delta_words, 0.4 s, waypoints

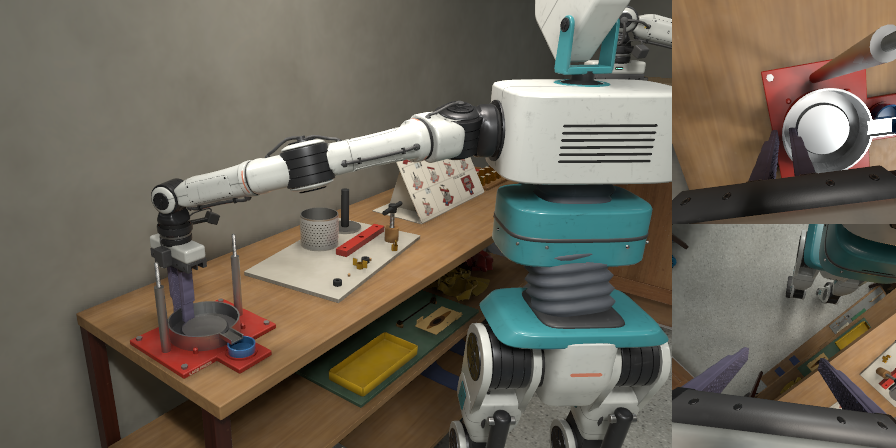R 664 294 1429, 0 100 0, -100 0 -3, 128. L -321 614 1084, 0 100 0, 75 0 -66, 20. Base. Camera 645, 0 36 93, 100 0 0

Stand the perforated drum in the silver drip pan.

R right 0 L up 26 tipaway 0 B500500500
